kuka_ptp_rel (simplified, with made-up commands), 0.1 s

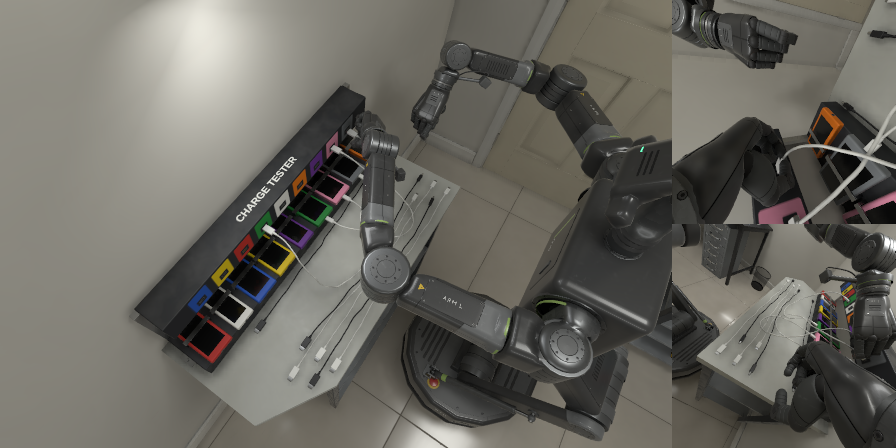R joints 82 53 -67 82 114 -85 -61, 494 -258 138, 0 0 -100, 0 100 0, 10, tips 18 29 106, 18 65 108, 6 43 74, -10 41 66, -21 39 60. L joints 93 11 -85 72 71 -41 -37, 642 -95 181, 70 0 -71, 0 100 0, 0, tips 17 -36 107, 18 -58 108, 6 -43 74, -10 -41 66, -21 -39 59. Torso joints 276. Base. Camera 268 551 1049, 27 -39 -88, -83 -56 -1

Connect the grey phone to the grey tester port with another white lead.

R: GRIP(10.7)
L: PTP_REL {A1 0.00, A2 -0.23, A3 0.08, A4 -0.50, A5 0.27, A6 0.01, A7 -0.42}
L: GRIP(0.4)
